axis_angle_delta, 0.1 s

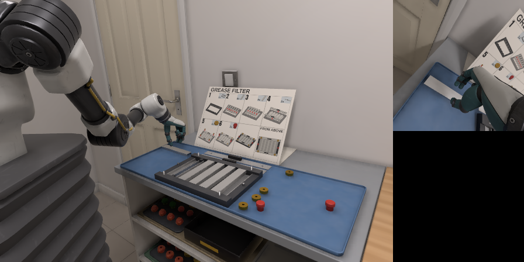R 636 -216 903, 0 0 -100, 83 -56 0, 31, tips 15 24 124, 23 70 125, 6 70 125, -10 40 66, -21 39 60. Base. Camera -397 -511 1284, 94 17 -30, 16 -98 -7

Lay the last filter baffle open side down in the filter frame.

position: 0.0 -0.1 -1.3; rotation: 0.10 0.11 -0.99 0.5; gripper: 3.5; thumb: 0.0 -0.3 0.0; index: 0.0 0.2 0.0; middle: 0.0 0.2 0.0; ring: 0.0 0.0 0.0; little: 0.0 0.0 0.0
base: 0.0 0.0 0.0
